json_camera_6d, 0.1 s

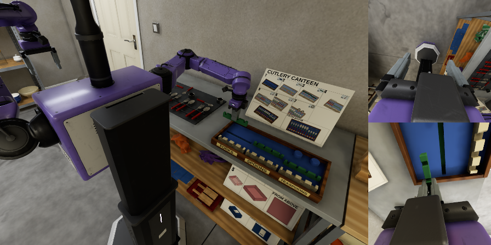R 269 -28 934, 5 76 65, -66 51 -55, 11. L -626 -245 803, -3 80 60, 67 -43 60, 94. Base. Camera 1486, 3 -80 -60
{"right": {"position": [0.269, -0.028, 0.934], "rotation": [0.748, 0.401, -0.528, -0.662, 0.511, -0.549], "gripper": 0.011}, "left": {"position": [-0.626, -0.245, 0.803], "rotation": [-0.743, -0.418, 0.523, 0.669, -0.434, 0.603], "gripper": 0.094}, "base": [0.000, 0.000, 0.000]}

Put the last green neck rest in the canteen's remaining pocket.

{"right": {"position": [0.283, 0.011, 0.895], "rotation": [0.746, 0.398, -0.535, -0.664, 0.517, -0.541], "gripper": 0.000}, "left": {"position": [-0.627, -0.245, 0.803], "rotation": [-0.743, -0.419, 0.523, 0.669, -0.434, 0.603], "gripper": 0.094}, "base": [0.000, 0.000, 0.000]}
